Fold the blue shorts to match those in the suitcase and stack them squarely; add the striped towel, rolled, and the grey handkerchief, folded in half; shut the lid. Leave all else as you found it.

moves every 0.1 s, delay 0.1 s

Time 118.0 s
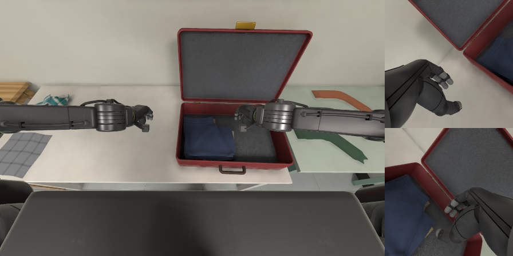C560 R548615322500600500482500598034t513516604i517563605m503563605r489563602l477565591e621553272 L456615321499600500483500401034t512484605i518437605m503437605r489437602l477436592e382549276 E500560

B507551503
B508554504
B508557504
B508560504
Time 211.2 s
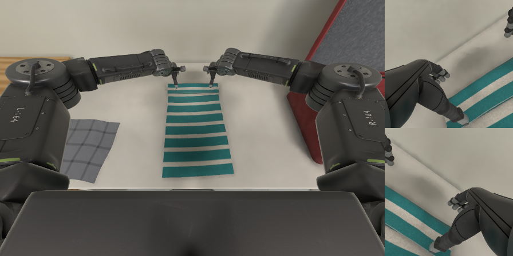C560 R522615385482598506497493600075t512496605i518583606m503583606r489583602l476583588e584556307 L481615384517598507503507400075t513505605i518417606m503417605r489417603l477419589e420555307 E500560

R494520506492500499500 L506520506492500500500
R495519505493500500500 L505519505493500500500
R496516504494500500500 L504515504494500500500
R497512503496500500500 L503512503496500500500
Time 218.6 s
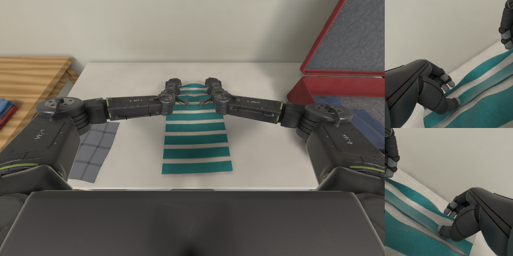C560 R519624379481582554497444583025t513522604i517560605m503559605r489556602l477559592e590579297 L484624378516582555503555417025t513479604i518442606m503442606r489444603l476445593e415576299 E500560

R500499488492500500500t499492501 L500499487492500500500t499507500r500495500l501492499
R500499487492500500500t499493501r500502500l500502500 L500499487492500500500t499507500
R500499487492500500500t499493501 L500499487493500500500t499507500r500498500
R500499487493500500500 L500499487493500500500
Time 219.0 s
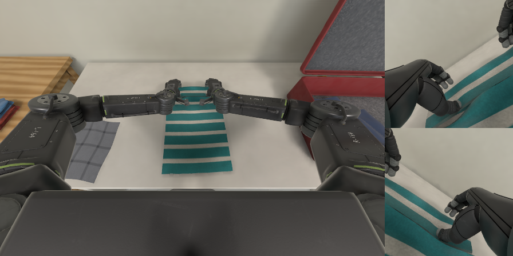C560 R520624375481586547497452587034t513517604i517563606m503563605r489563602l477565592e592575298 L484624374516586548503548412034t513483604i518437605m503437605r489437603l477435592e414573300 E500560

R500500487493500500500 L500499488493500500500t499505500
R500499487494500500500t499495500 L500499487494500500500
R500499487495500500500 L499499487495500500500
R500499487 L499499487t500503501
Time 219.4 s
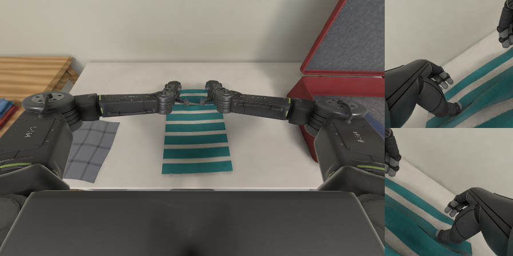C560 R520624371481589541498458591036t513514605i517563606m503563605r489563602l477565592e593574298 L484624370516590541503541409037t512486604i518437605m503437605r490436602l477435592e412571300 E500560

R500499487497500499500 L499499487497500500500
R500500488 L500499488
R500500489498500500500t500498500 L500499489498500500500t499501500
R500500491t500499500 L500499491t499501500
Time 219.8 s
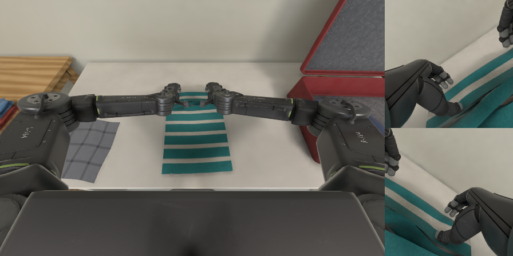C560 R520624367482591538497461592038t513513605i517563606m503563605r489563602l477565592e594573297 L484624366517591538503539408037t513487605i518437605m503437605r490436602l477435592e411571299 E500560

R500499493499500500500 L500500493
Rt499499500 Lt499500500
Rt499500500
hold
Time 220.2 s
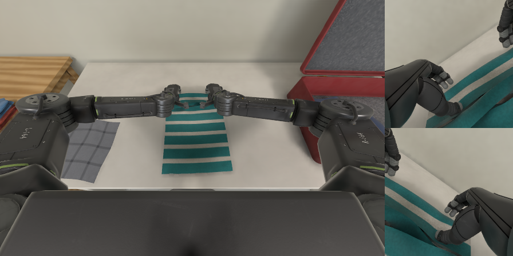C560 R520623365482591537498462593037t513514605i517563606m503563605r489563602l477565592e595573296 L484624364517591538503538407036t513486605i518437605m503437605r490436602l477435592e410571298 E500560

Lt499500500
Rt499500500
hold
Rt499501500
R500500502 L500500502t499500500e503497503
R499501505e497496504 L500500506499500500500
R499501509499499500500e495496505 L500500510
R500501513e494496506 L500500514
R500500515 L500500516
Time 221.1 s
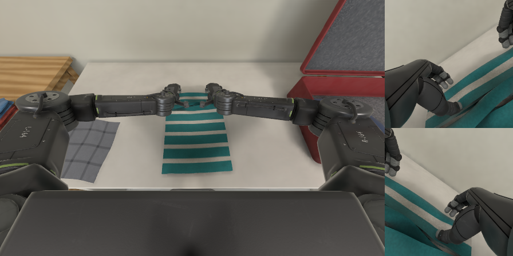C560 R519624366482591536497462593036t512515605i517563606m503563605r489563602l477565592e595572297 L484624366517591537503537407036t512485605i518437605m503437605r490436602l477435592e411570299 E500560

R501500516 L501499517t499499500
R500500517 L500499517
R500500517 L500499517
R500499517t500501500 L500499517
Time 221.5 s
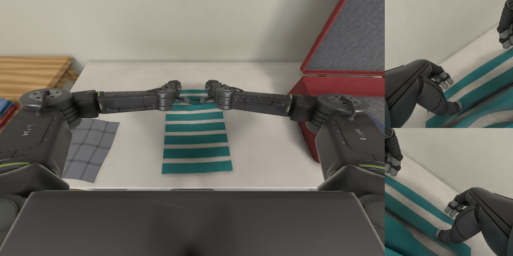C560 R519624372481592535497463593036t512515604i517563606m503563605r489563602l477565592e593571299 L484624371517592536503537407035t512485605i518437605m503437605r490436602l477435592e413569301 E500560

R500499517 L500499517
R500499517 L500499517
R500500517 L500499517
R500500517 L500500517e511497506
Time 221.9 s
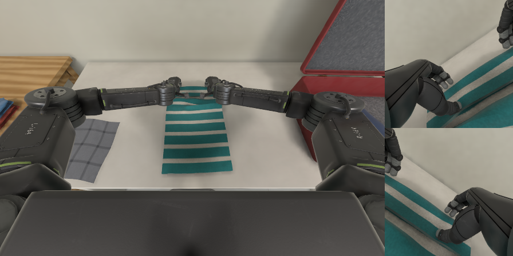C560 R519624377481592535497463593035t513516604i517563606m503563605r489563602l477565592e590571301 L484623377517592536503537407035t512484605i518437605m503437605r490436602l477435592e415569302 E500560

R500500517 L500500517t501500500
R500499516501500500500t500499500 L500500516
R500499515e490497506 L500500514
R500499512 L500499511
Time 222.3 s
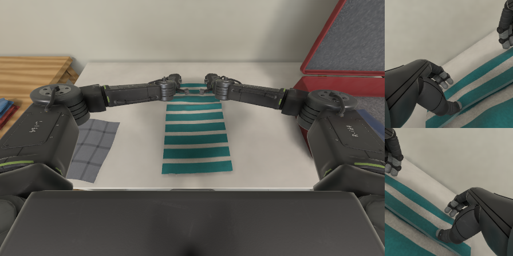C560 R519624383481592535497463593035t513516604i517563606m503563605r489563602l477565592e587571302 L484624382517592537503537407035t513484605i518437605m503437605r490436602l477435592e418568304 E500560

R500500509 L500499508
R500500505
Lt500501500
hold
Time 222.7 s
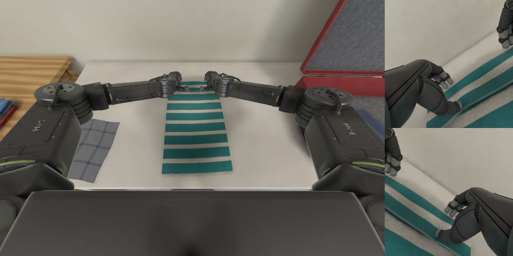C560 R519624386481591536497463593035t513515604i517563606m503563605r489563602l477565592e585570303 L484624385517592537503537407035t513484605i518437605m503437605r490436602l477435592e420568304 E500560

hold
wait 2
R500497501497500500500t500498500i500502500m500502500r500502500l500502500 L500497501498500501500t500502500i499498500m500498500r500498500l500498500
R500494503494500500500 L500494502495500501500
R500492506490500499500 L499492505491500500500i500499500
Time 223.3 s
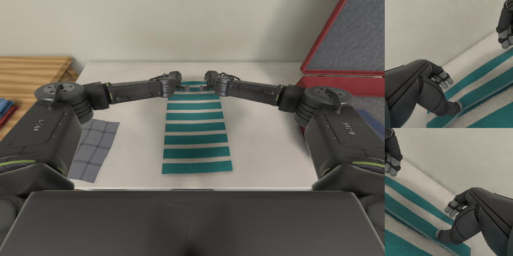C560 R519623387481592534497464593037t513514604i517564606m503564605r489564602l477566592e585570304 L484623386516592536503536407037t513486605i518436605m503436605r490435602l477433592e420568304 E500560

R499491508488500499500t499499500 L499492507487499500500
R499493510486500499500 L499494509485499500500
R499495512485500500500 L500496511484500500500
R499498513484500500500t501500500 L500498513484500500500
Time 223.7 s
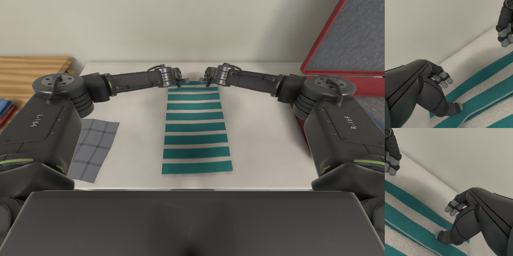C560 R519622389482596522496477597039t512513604i517564606m503565605r489565602l477567592e582564306 L484622388516596523503522403039t513487605i518435605m503435605r490435602l477433592e422563306 E500560

R500500514484500500500 L500500514484500499500
R500502514484500499500 L500501514485500499500e530494510
R500504512485500499500 L501504512486500499500
R499507509487500500500 L501507510488500499500
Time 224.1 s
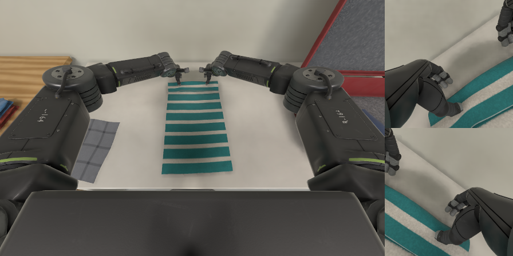C560 R519622394483598504496495600039t513513604i517564606m503565605r489565602l477567592e574561310 L484623392516599505503504400039t513487605i518435605m503435605r490435602l477433592e430560309 E500560

R499509505490500500500 L501509506490500500500
R499510502494500500500 L500509503
R500508500497500500500 L500508500497500500500
hold
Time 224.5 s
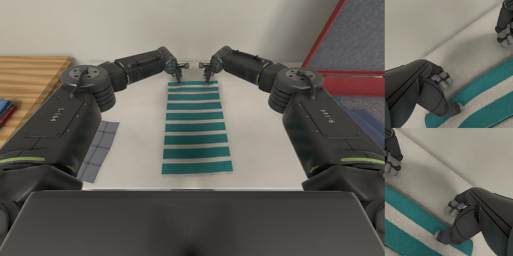C560 R519625395483598493496506600039t513513604i517564606m503565605r489565602l477567592e565562311 L484625394517598495503494400039t513487605i518435605m503435605r490435602l477433592e438561311 E500560

L500502498
Rt499501500 Lt500499500
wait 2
R500500497t500505500i500494500m500495500r500495500l500495500 L500500498t500495500i500505500m500505500r500505500l500505500
R500500495 L500500497500499500500
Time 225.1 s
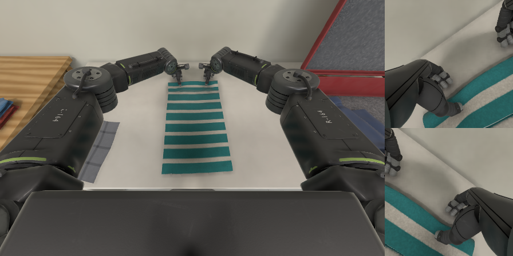C560 R519626396483598493496507600039t513513604i517564606m503565605r489565602l477567592e563563311 L484626394517598494503493400039t513487605i518435605m503435605r490435602l477433592e439562311 E500560

R500500494t500505500i500494500m500495500r500495500l500495500 L500500496t500495500i500505500m500505500r500505500l500505500
Rt500505500i500494500m500495500r500495500l500495500 L500499495t500495500i500505500m500505500r500505500l500505500
R501500495499500500500t500504500i500494500m500495500r500495500l500495500 L500499496499500500500t500495500i500505500m500505500r500505500l500505500
Rt500505500i500493500m500494500r500495500l500495500 L500500496498500500500t500495500i500505500m500505500r500505500l500505500
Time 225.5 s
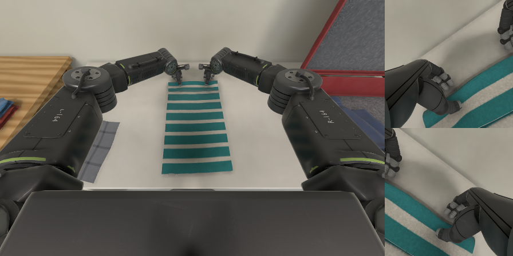C560 R519626395483598493496507600027t513518605i517557606m503559605r489559602l476561592e565563311 L484626393517598494504493400028t513482605i518442605m503441605r490441602l477439592e438562311 E500560

R500499496500500500500t500505500i500493500m500494500r500494500l501495500e501497499 L500500496500500500500t500495500i500505500m500506500r500505500l500505500
R500499496503500500500t499505500i500493500m500494500r500494500l501494500e505495499 L500499496503500500500t500494500i500505500m500506500r500505500l500505500
R500498495509500500500t499506500i500493500m500494500r500494500l500494500 L500498495509500500500t500494500i500505500m500506500r500505500l500505500
R501498494514500500500t499506499i500493499m500494499r500494500l500495500 L500498495514500500500t500494500i500506500m500506500r500505500l500505500
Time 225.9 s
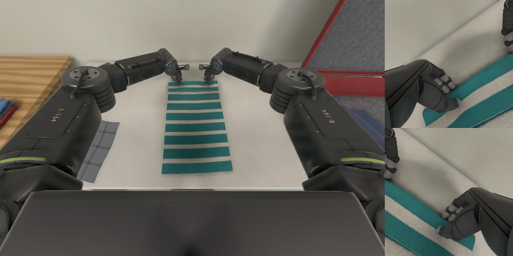C560 R519626394483598493496507600015t513522605i517548606m503551606r489552602l477554592e566562311 L484626393517598494504493400017t513478605i518448605m503448606r490447602l477446592e437562311 E500560

R501498493517500500500t500507499i500492498m500494499r500494500l500495500 L500498493517500500500t500493500i500506500m500506500r500505500l500505500
R500499492518500501500t500506500i500493498m500495500r500494500l500494500 L500499493518500500500t500492500i500506500m500506500r500505500l500505500
R499499492518499501500t500506500m500495500r500494500l500494500 L500499492518500500500t500491499i500507499m500507499r500505500l500506500
R499499492518499501500t499502499i500498499m500494499r500494499l500494500 L501499493518501500500t499490499i500508498m501508499r500505500l500506500e485509494
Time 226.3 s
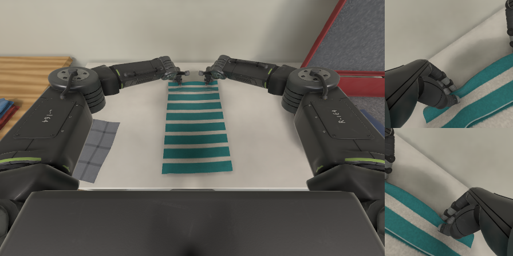C560 R520626393483598509497490599006t513526605i518544606m503545605r489544603l477547592e573561310 L484626392516598510504509401006t513473606i518454606m503454606r490454602l476452592e430561309 E500560

R499500494517499501500m500493499l500495500 L501500494517501500500t499493498i499504499m501503499r500507500l501506500e489511495
R500500495515500501500t500512497i499494498m501497499 L501500495515500500500t500485495i499508497m501505497e492512495
R500500496512500501500t501519495i499491497m501497498 L501500496512500500500t501478492i498512495m500507496e495512496
R500500497509500501500t502525492i499488495m501496496 L501500497510500500500t501475490i498514494m500508496e496510496
